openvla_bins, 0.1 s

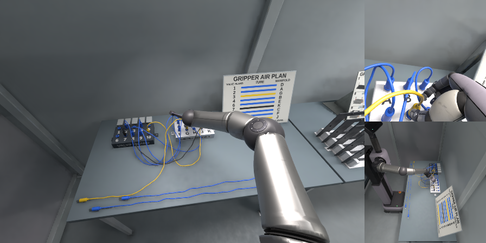R 28 14 804, -28 52 80, 56 -59 58, 9, tips 13 24 104, 13 55 105, 5 36 62, -8 34 56. Base. Camera 678, 0 -70 -72

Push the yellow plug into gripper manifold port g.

128 128 128 128 128 128 12 128 130 128 128 126 128 128 128 128 128 128 128 128 128 128
